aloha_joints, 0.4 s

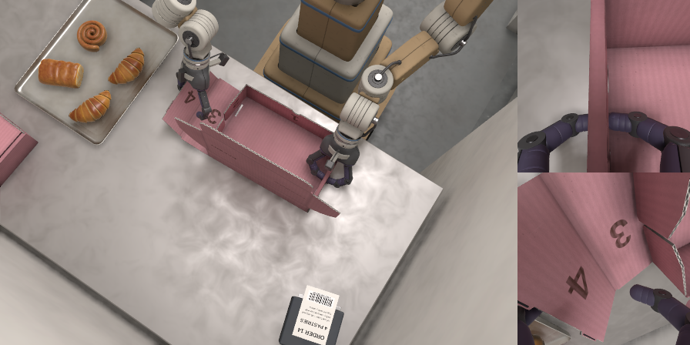R joints 37 18 -46 78 -52 -59 32, 486 -162 66, 43 8 -90, 40 88 27, 54, tips 0 -36 133, 0 35 134. L joints 7 -1 -21 81 22 -56 92, 464 206 9, 53 4 -85, 4 -100 -2, 4, tips 0 11 129, 0 -10 130. Torso joints 668. Base. Camera 780 220 1360, -18 -12 -98, -53 85 -1
[0.127, -0.014, -0.370, 1.409, 0.378, -0.982, 1.611, 0.03, 0.000, 0.011, 0.129, 0.000, -0.010, 0.130, 0.643, 0.310, -0.800, 1.362, -0.905, -1.036, 0.561, 0.43, 0.000, -0.036, 0.133, 0.000, 0.035, 0.134, 0.668, 0.000, 0.000, 0.000]

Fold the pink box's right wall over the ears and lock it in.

[0.121, -0.017, -0.371, 1.387, 0.374, -0.945, 1.619, 0.00, 0.000, -0.004, 0.118, 0.000, 0.014, 0.111, 0.731, 0.050, -0.674, 1.306, -1.252, -1.312, 0.713, 0.50, 0.000, -0.040, 0.139, 0.000, 0.040, 0.142, 0.667, 0.000, 0.000, 0.000]
